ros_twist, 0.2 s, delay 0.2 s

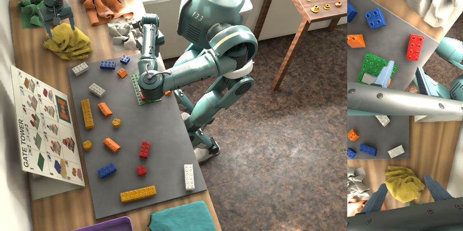R 582 -202 215, 1 0 -100, 99 10 1, 82. L 257 -60 75, 0 1 -100, -98 -18 0, 50. Base. Camera 626 932 1373, -23 -45 -86, -92 38 5

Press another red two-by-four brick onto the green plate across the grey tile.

right_twist: {linear: {x: 0.000, y: 0.000, z: 0.000}, angular: {x: 0.00, y: 0.00, z: 0.00}}
right_gripper: {position: 0.082}
left_twist: {linear: {x: -0.016, y: -0.044, z: -0.019}, angular: {x: 0.00, y: 0.02, z: 0.08}}
left_gripper: {position: 0.050}
cmd_vel: {linear: {x: 0.000, y: 0.000}, angular: {z: 0.00}}
